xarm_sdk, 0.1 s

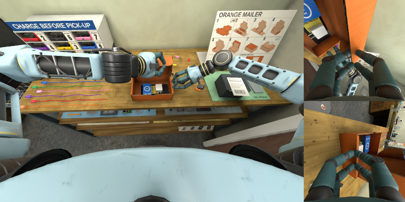R 453 -132 920, -2 77 -64, -2 64 77, 0, tips 19 -7 130, 19 6 131, -19 7 131, -19 -6 130. L 453 -41 1052, 65 -54 -54, 64 0 77, 3, tips 17 10 131, 19 -10 131, -19 -7 132, -19 7 131. Base. Camera 115 -2 1352, 48 -1 -88, -2 -100 0
right.set_servo_cartesian([452.8, -132.2, 919.6, 129.5, 0.1, -178.1])
right.set_gripper_position(0)
right.move_thumb(18.6, -6.6, 130.4)
right.move_index(18.6, 6.2, 130.8)
right.move_middle(-18.6, 6.5, 130.6)
right.move_ring(-18.6, -6.4, 130.2)
left.set_servo_cartesian([453.3, -41.2, 1051.8, 124.8, 20.3, 63.4])
left.set_gripper_position(26)
left.move_thumb(17.1, 9.5, 131.4)
left.move_index(18.6, -10.1, 130.6)
left.move_middle(-18.6, -6.8, 131.6)
left.move_ring(-18.6, 6.9, 130.9)
base.move(0.0, 0.0, 0.0)

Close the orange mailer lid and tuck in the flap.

right.set_servo_cartesian([454.1, -130.9, 916.0, 129.8, 0.2, -178.3])
right.move_thumb(18.5, -4.5, 129.5)
right.move_index(18.6, -0.4, 128.4)
right.move_middle(-18.6, 2.6, 128.9)
right.move_ring(-18.6, -3.1, 128.6)
left.set_servo_cartesian([457.4, -40.4, 1040.0, 130.2, 22.5, 65.9])
left.set_gripper_position(13)
left.move_thumb(18.0, 9.3, 131.2)
left.move_index(18.6, -8.4, 129.0)
left.move_middle(-18.6, -7.9, 131.1)
left.move_ring(-18.6, 8.1, 130.6)
base.move(0.1, 0.0, 0.0)
